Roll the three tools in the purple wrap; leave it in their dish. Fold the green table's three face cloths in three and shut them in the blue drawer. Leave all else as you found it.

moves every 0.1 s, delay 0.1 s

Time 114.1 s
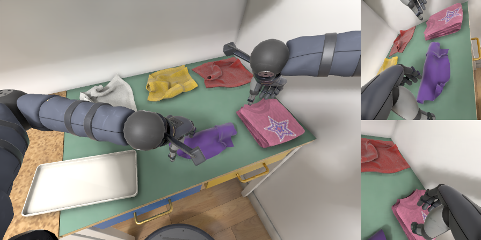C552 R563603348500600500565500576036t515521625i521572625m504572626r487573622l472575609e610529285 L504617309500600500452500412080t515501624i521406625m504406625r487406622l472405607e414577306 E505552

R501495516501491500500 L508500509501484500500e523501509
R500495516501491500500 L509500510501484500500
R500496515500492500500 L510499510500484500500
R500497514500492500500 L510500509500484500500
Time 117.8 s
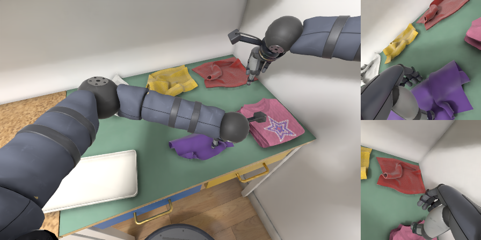C552 R561599366500600501526499597036t515521625i521572625m504572626r487573622l472575609e610531285 L526634329499600500535500406069t515495624i521412625m504411625r487411622l472408608e456574314 E505552

Lt500495500i500506500m500505500r500505500
Lt500495500i500506500m500505500r500505500l500507501
Lt500495500i500505500m500505500r500505500l500506500
Lt500495500i500505500m500505500r500505500l500506500
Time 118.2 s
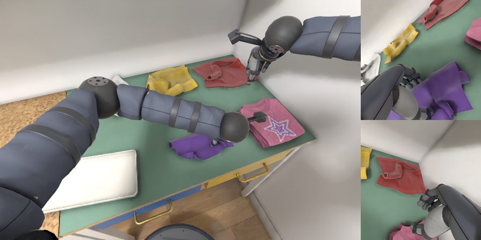C552 R561599366500600501526499597036t515521625i521572625m504572626r487573622l472575609e610531285 L526634329499600500535501406056t515489624i521419625m504417625r487417622l472418609e456574314 E505552

Lt500496500i500505500m500505500r500505500l500505500
Lt500496500i500505500m500505500r500505500l500506500
Lt500496500i500505500m500505500r500505500l501506500
Lt500496500i500505500m500505500r500505500l501505500
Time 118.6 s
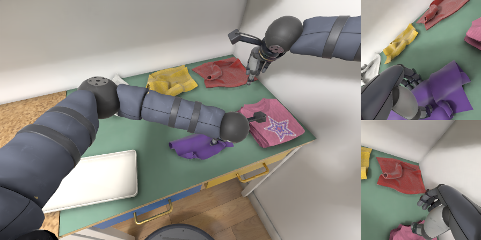C552 R561599366500600501526499597036t515521625i521572625m504572626r487573622l472575609e610531285 L526634329499600500535501406046t515485624i521424625m504423625r487423622l472425609e456574314 E505552

Lt500496500i500505500m500505500r500505500l500505500
Lt500496500i500505500m500505500r500505500l500505500
Lt500496500i500505500m500505500r500505500l500505500
Lt500495500i500505500m500505500r500505500l500505500
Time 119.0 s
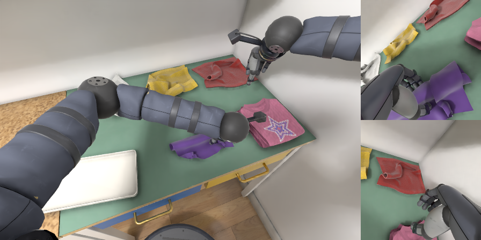C552 R561599366500600501526499597036t515521625i521572625m504572626r487573622l472575609e610531285 L526634329499600500535500406036t515481624i521429626m504429626r487430622l472433609e456574314 E505552

Li500506500m500506500r500505500l500505500
Lt500498500i500507500m500506500r500505500l500505500
Li500508499m500507499r500505500l500505500
Li500509499m500508499r500505500l500505500
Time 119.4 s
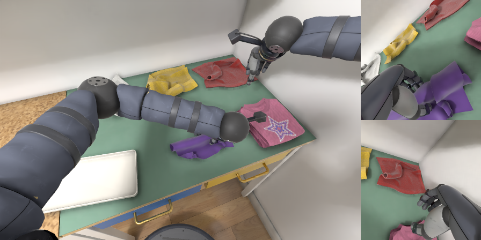C552 R561599366500600501526499597036t515521625i521572625m504572626r487573622l472575609e610531286 L526634329499600500535500406035t515484625i521433626m504433626r487436622l472439609e456574314 E505552

Li500509499m500507499r500505500l500505500
Li500503499m500507499r500505500l500505500
Lm500508499r500505500l500505500
Lt500493499m500505499r500505500l500505500
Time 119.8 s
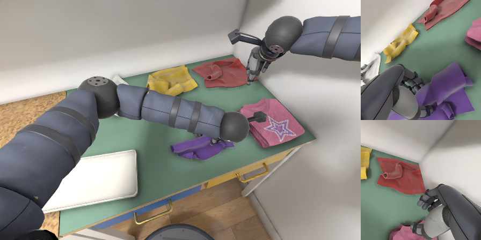C552 R561598366500600501526499597036t515521625i521572625m504572626r487573622l472575609e610531286 L526634329499600500535501406035t516487625i521436626m504437627r487443622l472446609e456574314 E505552

Lt500483498i499509498m501505498r500502500l500498500
Lt501474495i499514496m501507496
Lt500478496i499512497m500506497
Lt501478496r500501500
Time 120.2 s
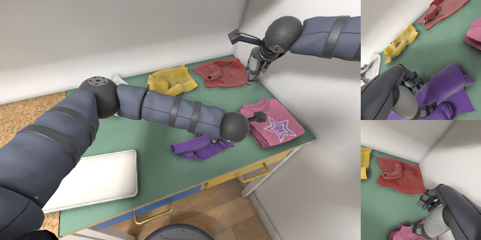C552 R561598366500600501526499597036t515521625i521572625m504572626r487573622l472575609e610531286 L526634329499600500535500406035t516486625i521435626m504437626r487444622l472444609e456574314 E505552

Lt501475495i499515496m500508497
Lt501472494i499517495m501509496
Lt502469493i499518494m501510496r501504498
Lt502466492i500520494
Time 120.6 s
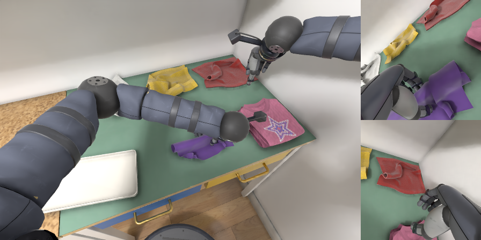C552 R561599366500600501526499597036t515521625i521572625m504572626r487573622l472575609e610531286 L526634329499600500535500406035t516485625i521434627m504437626r487445622l472444609e456574314 E505552

Lt502464490i500522492m501511495r501504498
Lt502463490m501512495l501501500
hold
Lr500502499
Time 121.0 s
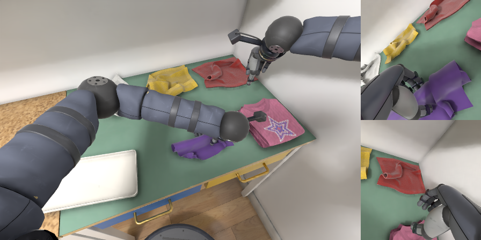C552 R561598366500600501526499597036t515521625i521572625m504572626r487573622l472575609e611531286 L526634329499600500535500406034t516485625i523435627m504438626r488446621l473444609e456574314 E505552

Lt502462490i497523493l500501500
Lm501512496
Li498524492l500501500
Lt502462489m501513495l500502500
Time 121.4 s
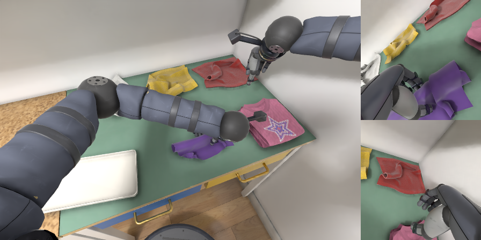C552 R561598366500600501526499597036t515521625i521572625m504572626r487573622l472575609e610531286 L526634329499600500535500406033t516485625i522434627m504438627r488446621l473445609e456574314 E505552

Lt502461489i498525491
Lm500513495
hold
hold
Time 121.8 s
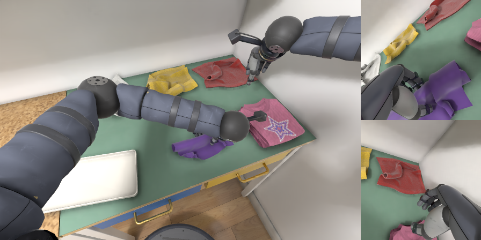C552 R561598366500600501526499597036t515521625i521572625m504572626r487573622l472575609e610531286 L526634329499600500535500406033t516485625i523434627m504439627r488446621l473447609e456573314 E505552

L499500499
L499498499
L500496500e500494501
L500493500t502460488i497526491m501514494l500501500
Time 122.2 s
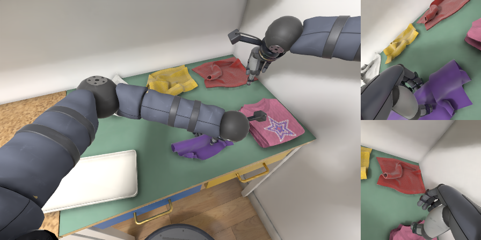C553 R561599366500600501526499597036t515521625i521572625m504572626r487573622l472575609e610531285 L526633328499600500535500406033t516484625i522434627m504439627r488446621l473447609e456573314 E505552

L500491500
L500491500t502461489i499527491l500501500
L500490500t501464491i501526492l500501500
L499489500t502462489i500527491l500501500
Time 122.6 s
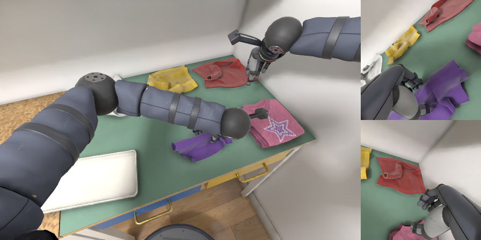C552 R561599366500600501526499597036t515521625i521572625m504572626r487573622l472575609e610531286 L526630328499600500535500406032t516483625i522434628m504439627r488447621l472448609e456571314 E505552

L498487500501500500500t503460488i497528490m501515494l500502500
L498487500t503460488
L498486501i499529490
L497485501e497490502
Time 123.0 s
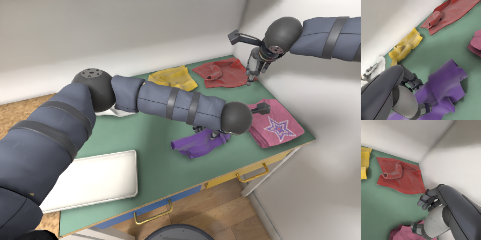C552 R561599366500600501526499597036t515521625i521572625m504572626r487573622l472575609e610531286 L525624329499600500535501406009t517469623i521441627m505449624r488447620l472450609e455569315 E505552

L496484501m500506498l500501500e496483503
L496483501i492519493l501503499e497478503
L496482501t502473490e497479502
L496482501i492520492m500504498e494481502
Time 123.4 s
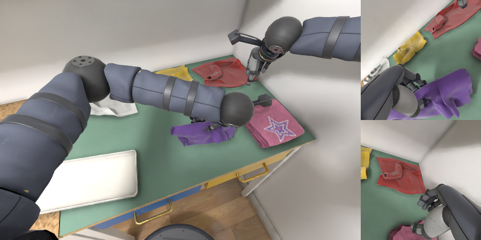C553 R561599366500600501526499597036t515521625i521572625m504572626r487573622l472575609e610532285 L524618329499600501535501406005t515468623i525443627m504452623r488448620l472449610e454563316 E505552

L497489501t503474490i496523491m500505498e498486501
Lt504474490i497525491
Lt504473490
Lm501505498
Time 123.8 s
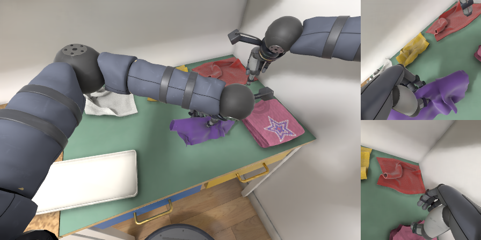C553 R561599366500600501526499597036t515521625i521572625m504572626r487573622l472575609e610531285 L523614330499600501535501406006t514469624i525442628m504454623r488448620l473450609e453557316 E505552

Lt504470489i494525490
hold
hold
hold
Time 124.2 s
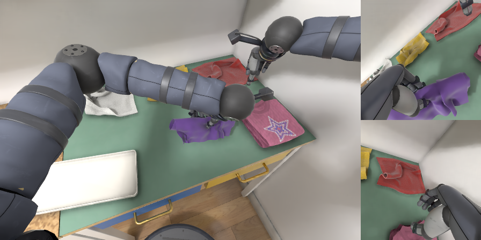C552 R561599366500600501526499597036t515521625i521572625m504572626r487573622l472575609e610531285 L523614330499600501535501406006t514470624i524444627m505454624r488448620l473450609e453557316 E505552

hold
hold
hold
hold
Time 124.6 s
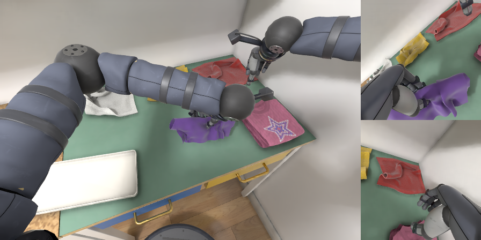C552 R561599366500600501526499597036t515521625i521572625m504572626r487573622l472575609e610531285 L523614330499600501535501406005t513470624i524444627m505455623r488448620l473450609e453557316 E505552

hold
Lm500505498
hold
Lt505469488
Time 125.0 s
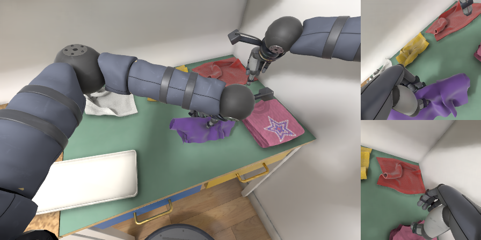C553 R561599366500600501526499597036t515521625i521572625m504572626r487573622l472575609e610531285 L523614330499600501535501406004t513469624i524444627m504456623r488448620l473451609e453557316 E505552

Lt505469488
hold
hold
hold
hold
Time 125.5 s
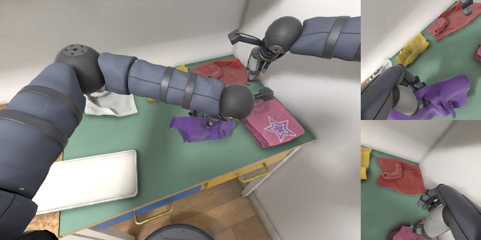C553 R561599366500600501526499597036t515521625i521572625m504572626r487573622l472575609e610531285 L523614330499600501535501406004t513469624i524444627m504456623r488448620l473451609e453557316 E505552

hold
L498499499501499497500
L497498499502499494500
L497498499502499493500
L496499499503498493500
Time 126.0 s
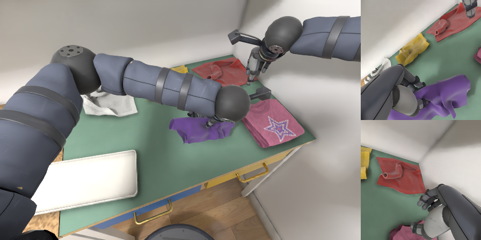C552 R561599366500600501526499597036t515521625i521572625m504572626r487573622l472575609e610531285 L522614329506600503536501407004t513469624i524444627m504456623r488448620l473451609e450558316 E505552

L497499499503498493500
L497499500502498493500
L497499499502498494500
L496499499503498494500
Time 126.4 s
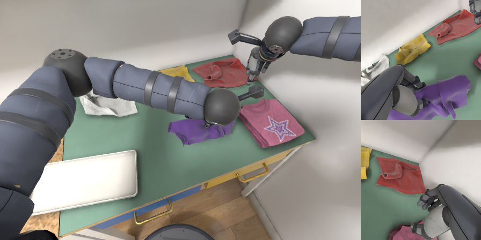C553 R561599366500600501526499597036t515521625i521572625m504572626r487573622l472575609e610531285 L521614329516599507539500408004t513469624i524444627m504456623r488448620l473451609e445559316 E505552

L497499499503498493500
L497499499503498493500
L497499499503498494500
L497499499502498494500
